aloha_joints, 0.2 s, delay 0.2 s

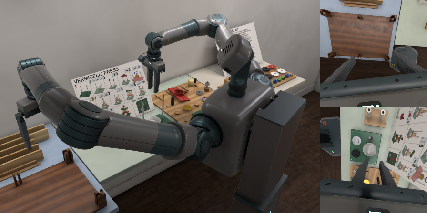R joints 113 33 -105 106 -72 82 -8, 570 -140 218, 0 0 -100, 98 -21 0, 38. L joints -16 123 21 97 122 -88 17, 501 519 341, 0 0 -100, 0 -100 0, 128. Torso joints 677. Base. Camera -373 969 1080, 52 -65 -56, -77 -64 3
[-0.277, 2.150, 0.358, 1.699, 2.124, -1.527, 0.302, 1.00, 1.971, 0.575, -1.834, 1.857, -1.263, 1.437, -0.136, 0.30, 0.677, 0.000, 0.000, 0.000]

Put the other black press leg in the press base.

[-0.278, 2.149, 0.358, 1.696, 2.124, -1.528, 0.300, 1.00, 1.941, 0.781, -1.895, 1.876, -1.341, 1.439, -0.316, 0.30, 0.677, 0.000, 0.000, 0.000]
